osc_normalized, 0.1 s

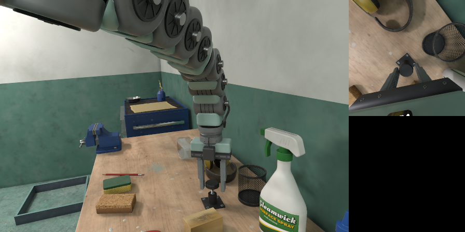R 498 416 63, 0 0 -100, 93 -37 0, 51. Base. Camera 379 -200 434, 3 97 -23, 100 -5 -7

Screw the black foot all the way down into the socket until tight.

[0.000, 0.000, -0.003, -0.002, -0.008, 0.331, 0.08, 0.000, 0.000, 0.000]
